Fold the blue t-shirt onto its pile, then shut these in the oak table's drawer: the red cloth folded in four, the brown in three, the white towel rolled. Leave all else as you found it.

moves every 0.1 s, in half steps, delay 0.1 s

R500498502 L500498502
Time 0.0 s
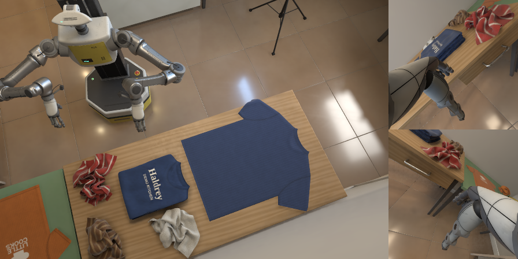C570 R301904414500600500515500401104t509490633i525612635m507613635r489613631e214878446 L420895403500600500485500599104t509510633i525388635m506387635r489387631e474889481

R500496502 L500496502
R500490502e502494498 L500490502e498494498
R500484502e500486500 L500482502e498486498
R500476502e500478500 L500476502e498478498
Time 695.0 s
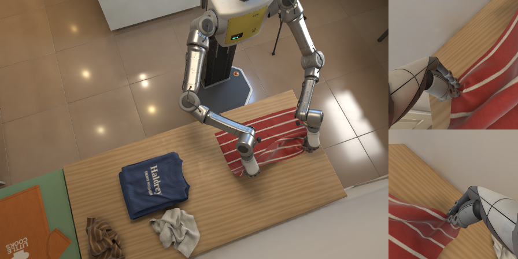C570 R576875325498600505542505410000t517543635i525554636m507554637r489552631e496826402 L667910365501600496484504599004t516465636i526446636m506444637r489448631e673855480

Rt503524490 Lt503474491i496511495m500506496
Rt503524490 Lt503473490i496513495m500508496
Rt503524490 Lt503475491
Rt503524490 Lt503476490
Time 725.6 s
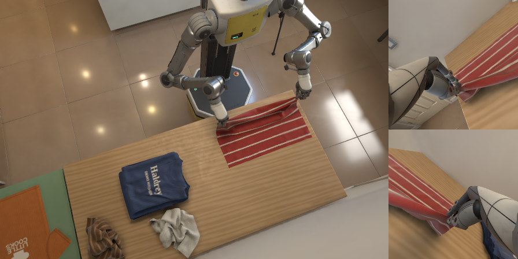C570 R542879395506598484540482410000t517540635i525554635m506556636r489551632e467880466 L655879434506598483476518595000t517458635i528447635m506443636r489449631e695861536

Rt503524491 Lt503477491
Rt503524491 Lt503477491
Rt503525491 Lt503477491
Rt503524491 Lt503477491
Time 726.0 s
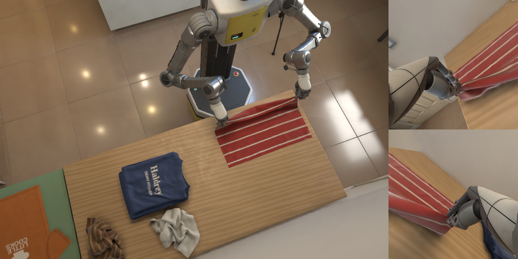C570 R542880395506598484541483410000t517540635i525554635m506556636r489551632e466880468 L655880435506598484476517596000t517458635i528447635m506443636r489449631e695861537

Rt503524490 Lt503477491
Rt503524490 Lt503477491
Rt503524490 Lt503477491
Rt503524491 Lt503477491
Rt503524491 Lt503477491
R500498498t503524491 L500498498t503477491
R504498484496500500500t503524490 L506500485496500500500t503477491
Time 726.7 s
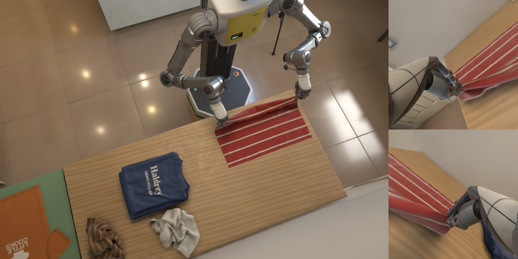C570 R542880395506598484541483410000t517540635i525554635m506556636r489551632e466880468 L655879435506598484476517596000t517458635i528447635m506443636r489449631e695861537

R508498469494500499500t503524490 L513500471494500499500t503477491
R510498463492500497500t503524491 L516498464492500497500t503477491e504496484
R510500463492500497500t503524491 L516498464492500497500t503477491
R510498463492500497500t503524491 L514498465492500497500t503477491
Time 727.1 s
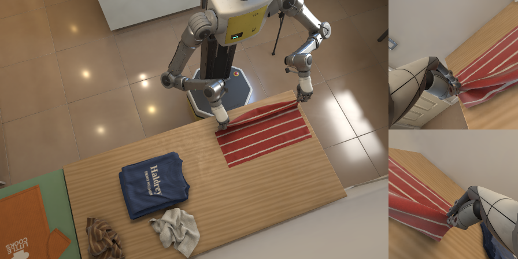C570 R543880389507598480540479411000t517540635i525554635m506556636r489551632e468880465 L658880429507598480476521595000t517458635i528447635m506443636r489449631e695861534

R510498465490500497500t503524491 L514500465490500497500t503477491
R510506465490502497500t503524491 L514506465490500497500t503477491
R510512465492500497500t503524491 L512512465492500497500t503477491
R512514463492500497500t503524491 L512514465492500499500t503477491
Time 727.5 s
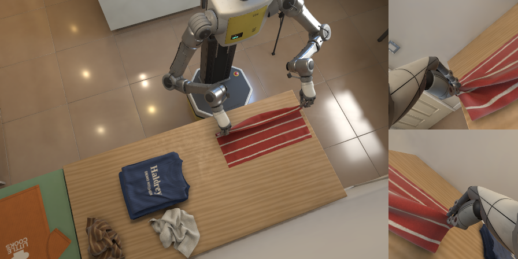C570 R546880380509596475540473412000t517540635i525554635m506556636r489551632e471881462 L661880420509596475477527594000t517458635i528447635m506444636r489449631e694862531

R512514463492500497500t503524491 L512514465492500499500t503477491
R512514465492500497500t503524490 L512512465490500497500t503477491
R512514467490500497500t503524490 L512514465490500497500t503477491
R512516469490500497500t503524491 L510518469492500497500t503477491
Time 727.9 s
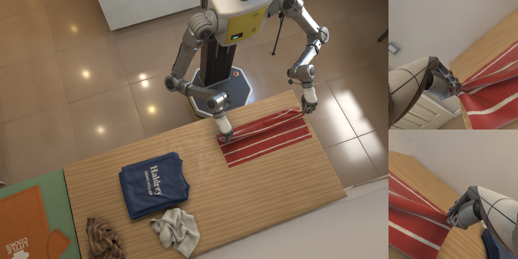C570 R549884371510595470539469414000t517540635i525554635m506556636r489551632e474882461 L664884412510595470477532592000t517458635i528447635m506444636r489449631e691864528

R509520473492500497500t503524491 L507522473494500497500t503477491
R507524475494500497500t503524491e510502497 L509522475494500497500t503477491e489508491
R509524475494500497500t503525491e510502497 L509522475492500499500t503477491e489508493
R509524475492500497500t503525491 L509524475492500499500t503477491
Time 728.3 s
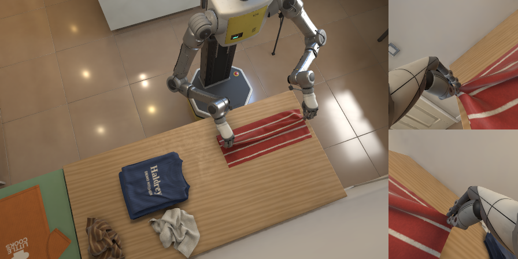C570 R551889364512593465539463415000t517540635i525554635m506556636r489551632e477883460 L666888405512593466478536591000t517458635i528447635m506444636r489449631e689866526

R507522477t503524490 L509524477494500497500t503477491
R506522483496500500500t503524490 L506522483t503477491
R506520487t503524490 L504520486t503477491
R503520490t503524490 L505520491t503477491
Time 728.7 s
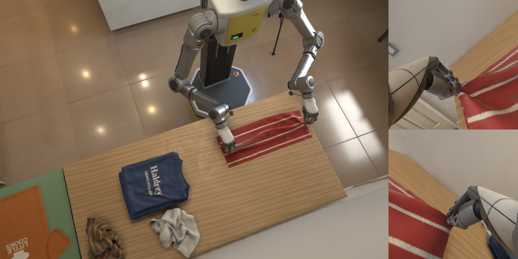C570 R553894359513592462538460417000t517540635i525554635m506556636r489551632e480884460 L668894399513592462479540589000t517458635i528447635m506444636r489449631e685869524

R503520490t503524490 L505520491t503477491
R503520488t503524491 L503522488t503477491
R503518488t503524491 L503518488t503477491
R503510494t503524491 L503508494t503477491
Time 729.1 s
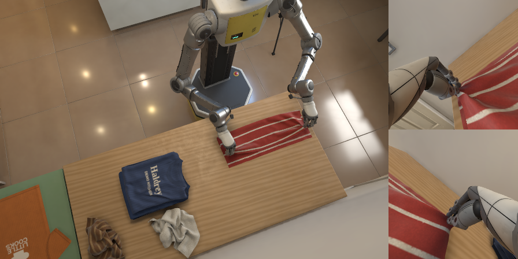C570 R554899356513591462538460417000t517540635i525554635m506556636r489551632e482884460 L669899396513592462479540589000t517458635i528447635m506444636r489449631e683870522

Rt503525491 L500502500t503477491
Rt503525491 Lt503477491
Rt503524490 Lt503477491
Rt503524490 Lt503477491
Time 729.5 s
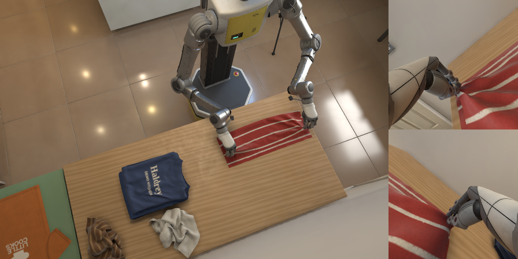C570 R555901355513591462538460417000t517541635i525554636m506556637r489551632e483885460 L670901395513591462479540589000t517458635i528447635m506444636r489449631e682871522

Rt503524490 L500498502t503477491
R500500498t503524490 L502500500t503477491
R501504492500502498500t503524490 L507502495498498500500t503477491
R501506488t503524491 L511506491498498502500t503477491
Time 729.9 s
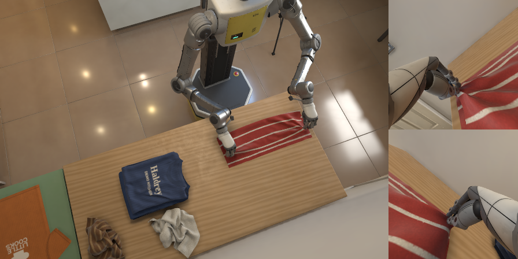C570 R555901354513591462538460417000t517540635i525554635m506556636r489551632e484885460 L670901395514591461478541589000t517458635i528447635m506444636r489449631e682871521

R504508486500502500500t503524491 L513508490500498502500t503477491
R503510490500502500500t503525491 L511510493t503477491
R500512498502502500500t503525491 L504512498502498500500t503477491
R500512504504500500500t503524490 L500512504504500500500t503477491
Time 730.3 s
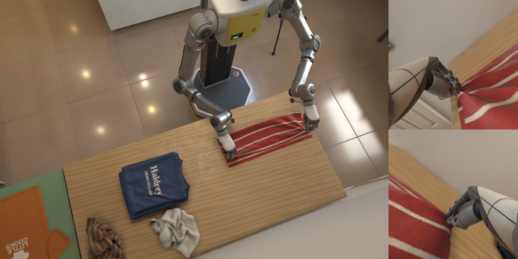C570 R556903352513592462537460416000t517540635i525554636m506556636r489551632e485885459 L673903393513592462477540589000t517458635i528447635m506444636r489449631e682871520

R497514506506500501500t503524490 L497514506506500503500t503477491
R497516506506500503500t503524490 L499516506506500503500t503477491
R500516504506500503500t503524490 L500514504506500501500t503477491
R500512504510500503500t503524491 L500512504510500503500t503477491e512488485
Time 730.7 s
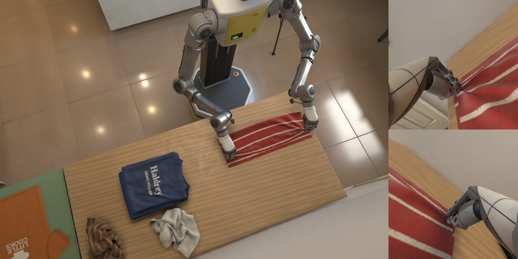C570 R555907353512593466537464414000t517540635i525554635m506556636r489551632e486885459 L672907394512593466476536590000t517458635i528447635m506444636r489449631e681871520

R500506502517500506500t503524491 L500506502517500506500t503477491e521474474
R500502498523500509500t503524491 L500502500523500507500t503477491
R498500498525500509500t503524490 L500500498525500509500t503477491
R498500498525500509500t503524490 L500502498527500509500t503477491
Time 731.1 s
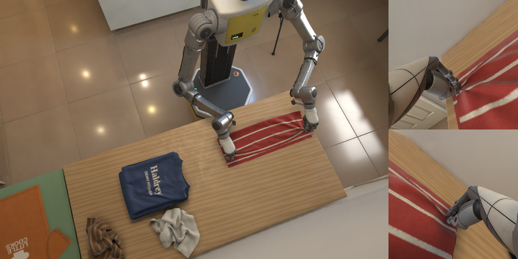C570 R555909353507598479538478410000t517540635i525554635m506556636r489551632e486882453 L672909394507597479475522594000t517458635i528447635m506444636r489449631e685867515

R500500500527500509500t503524491 L500500500527500509500t503477491
R500500498523500507500t502522491i497489495m500493496r500502500 L500500500523500507500t502479492i494511496m500506497r500499501
R502500498512500503500t500508497i499502500m501505499r500512501 L500500498t500494497i497499500m500495500r500490502
R500498498504500502500t497487499i501519501m501522501r500523501 L500500496504500502500t497514499i499481501m500481500r500478502
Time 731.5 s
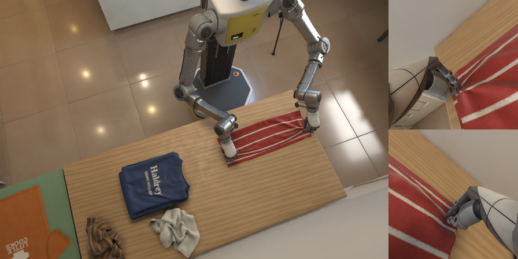C570 R555910353501600496539496408000t517541635i525554636m506556636r489552632e487878444 L672909394502600496474504596000t517458635i527446636m506444635r489448631e688860507

R502498496502500500500t496477500i500525501m500525500r500525500 L502500496t496525500i500470501m500476501r500468501
R503498494t496475500i500522500m500520499 L503498494500500500500t496527500i499475500m500482500r500477499
R502498496t498486500i499515499m500511499r500510499 L500498496t498515500i498484499m500488500r500489498
R500498496500500500500r500507499 L500498496i499494498r500497498
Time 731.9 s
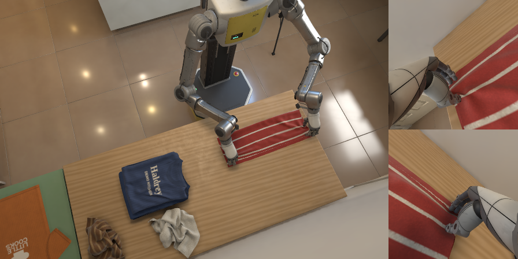C570 R556910352501600498539497408046t513519634i525580636m507582635r489579632e489877442 L673910393501600497474503597047t513482634i525418636m506420636r488417632e688859505

R500498496m500502500 L500498496502500500500i500498499
R500498496 L500498496r500499500
R502498496502500500500r500501500 L502498496t500499500i500501500
R502496496 L502498496
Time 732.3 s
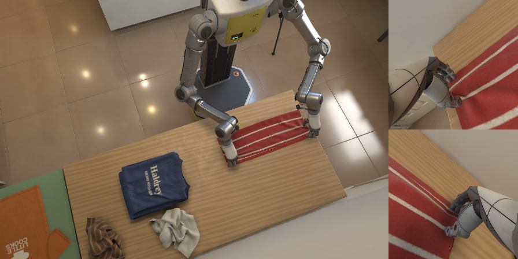C570 R556910351501600498539498408050t513518634i524584636m507584635r489584631e489876441 L673910392501600498474502597051t513483634i525416635m506416636r488416631e688859504

R502496496 L500498496500500500500
R500498496 L500496496
R500500496 L502498496
R500498496502500502500 L502498496502500500500
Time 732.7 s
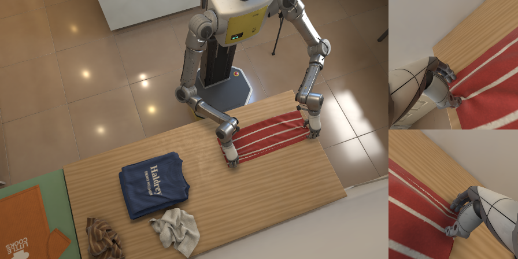C570 R556910349501600499539499408050t513518634i524584636m507584635r489584631e490876440 L673910390500600499474502597049t513482634i525416635m506416636r488416631e687859503

R500498496 L502498496
R501498494 L502498496
R502498496 L500498496
R502490498 L500492496
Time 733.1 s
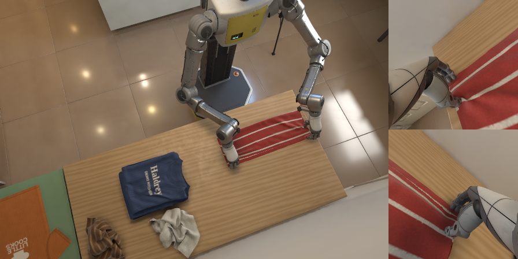C570 R557910348500600500539500408050t513518634i524584636m507584635r489584631e491875438 L674910389500600500474500597049t513482634i525416635m506416636r488416631e687858501

R500476498 L500478498e507484489
R500466498 L500464500e513480490
R500462500 L500460500
R500466500e498486482 L500468500
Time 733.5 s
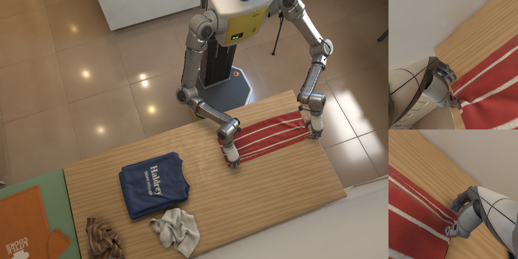C570 R557905347500600500539500408050t513518634i524584636m507584635r489584631e491874437 L674905388500600499474501597049t513482634i525416635m506416636r488416631e689855500

R500480500 L500480500
hold
hold
R500498502
R499488512502498500500t500503500i500497500m500497500r500497500 L493488509502504500500t500497500i500502500m500503499r500503500
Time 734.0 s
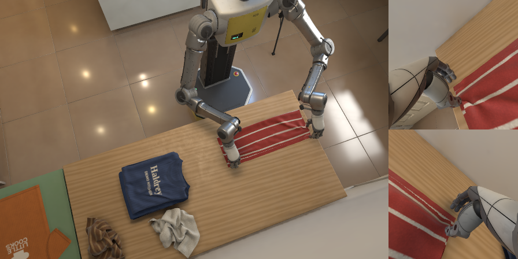C570 R557902347500600500539500408050t513518634i524584636m507584635r489584631e490872435 L674902388500600500474501597049t513482634i525416635m506416636r488416631e690854500

R498462536504492502500t500501500i500499500m500499500r500495500 L478462530504512500500t501495500i500504500m500505499r500505500
R495442558506486503500t501508499i500496499m500498499 L468440549506518501500i500504500m500504500
R492434566506484503500t500502500i500498500m500498500r500499500 L463434556508522501500i500501500m500501500
R492434564507482505500t500502500m500499500r500499500 L461434554508522501500t500501500
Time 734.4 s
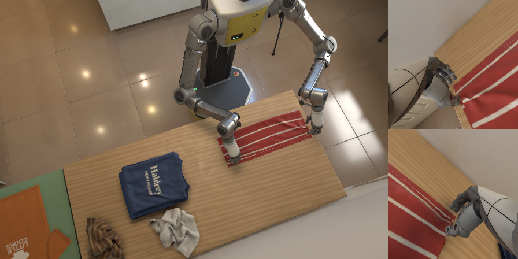C570 R557895354499600502544502410046t514520634i524582635m507582635r489580631e487871435 L670895394500600502482498598042t514478634i525420635m506421635r489420631e694851502

R494436564509482505500t500508499i500494500m500497500 L462436552510522501500t500499500i500501500m500501500
R495434562510484503500t500501500i500498500m500498500 L462436552510522501500t500492499i500505500m500503500
R494434564508484503500t500504500i500497500 L462436552510522501500t501485497i499509499m500505499
R494434566507482505500t499496500i500502500 L462434552510522501500t500501500i500501500m500500501
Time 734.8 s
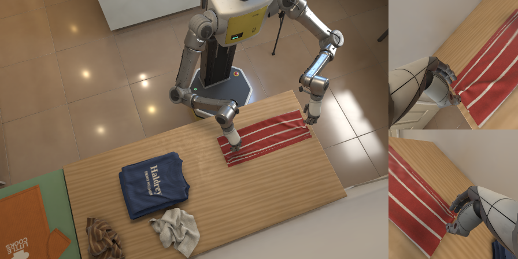C570 R555881368495600506555507417035t515527633i524577635m507579635r489579631e482868434 L662881405501600507498493600039t514476634i525421635m506421635r489421631e700843506

R494434564507482505500e481466474 L461434554510524503500i500497500m500498500
R494444552507486505500e470454468 L468444547508520503500
R496470530t500499500e481466478 L483468524m500499500
R499490510504498500500
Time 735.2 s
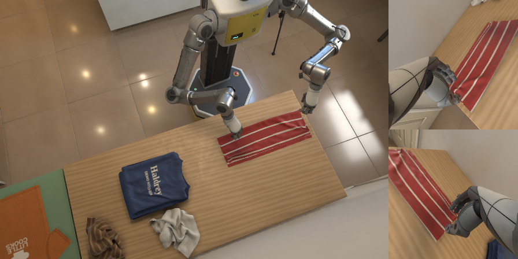C570 R554868381491599509565512425040t514523634i524579635m507579635r489579631e476862430 L655868416502599512514488598038t514476634i525422635m506422635r488421631e705835507

hold
hold
hold
hold
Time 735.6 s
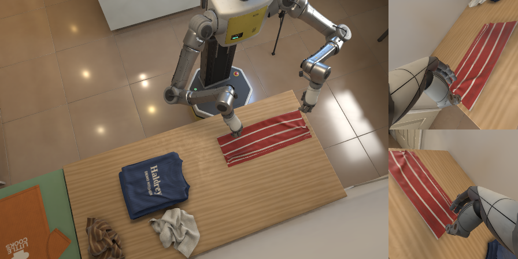C570 R554867382491599510565514425040t514523634i524579635m507579635r489579631e475860429 L654867417502599513515487598039t514477634i525421635m506421635r488421631e705834507

L498498504 B499498499
B497492498
B495486496
L494496501 B492480494
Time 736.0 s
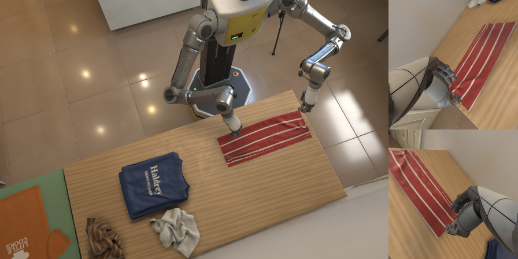C570 R552867382490599510565514425040t514523634i524579635m507579635r489579631e473860429 L653867417501599513515487598039t514477634i525421635m506421635r488421631e703834506

B489473492
B487467490
B486462488
B483457487
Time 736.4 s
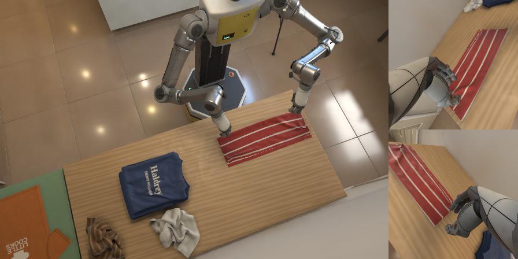C570 R536867382491599511563514424040t514523634i524579635m507579635r489579631e459860431 L637867414502599513518487598039t514477634i525421635m506421635r488421631e691834503

B481452486
B480448484
B478444482
B476441481
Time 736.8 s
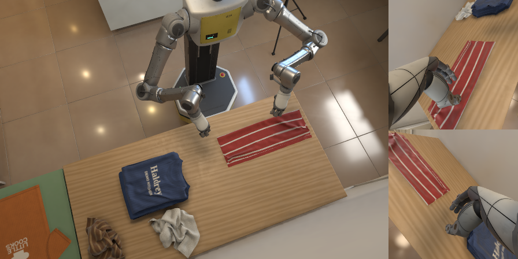C570 R503867383491599511559514421040t514523634i524579635m507579635r489579631e424860437 L606867410503599513523487596039t514477634i525421635m506421635r488421631e659834495

B475439481
B475436481
B474434480
B473434480
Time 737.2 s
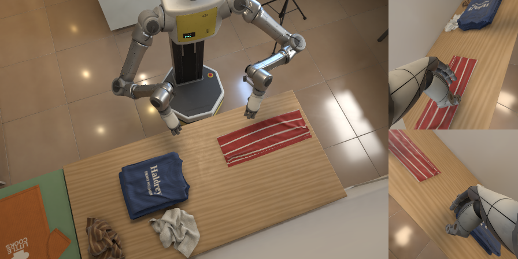C570 R469867386492599511555514418040t514523634i524579635m507579635r489579631e397860443 L573867408503599513527487595039t514477634i525421635m506421635r488421631e635834491

B473434480
B474434479
B474434479
B475436481
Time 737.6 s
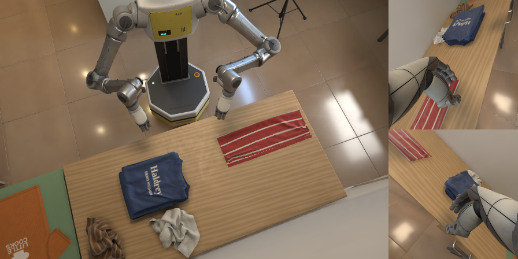C570 R428867392493599512550514414040t514523634i524579635m507579635r489579631e360860453 L534867407504599513533487593039t514477634i525421635m506421635r488421631e601834486

B476439482
R502498502 B477442482
B478445483
B479449484
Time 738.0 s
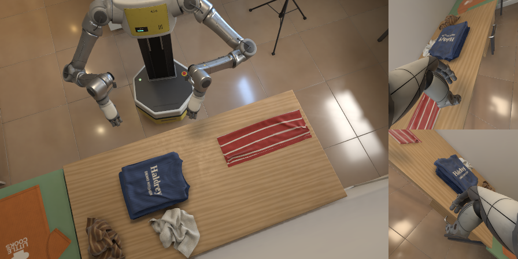C570 R391867400494599512545514412040t514523634i524579635m507579635r489579631e327860464 L497867409505599513539486591039t514477634i525421635m506421635r488421631e569834483

B481453485
B484458487
B486463489
B488469491
